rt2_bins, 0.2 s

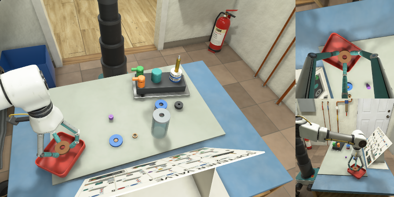R 666 -290 845, 0 0 -100, -80 61 0, 42, tips 0 -28 198, 23 14 199, -24 14 199. Base. Camera 1054 -147 1484, -61 23 -76, 30 95 5

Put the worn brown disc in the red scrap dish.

0 128 128 119 128 128 128 215 128 128 128 128 128 128 128 128 128 128 128 128
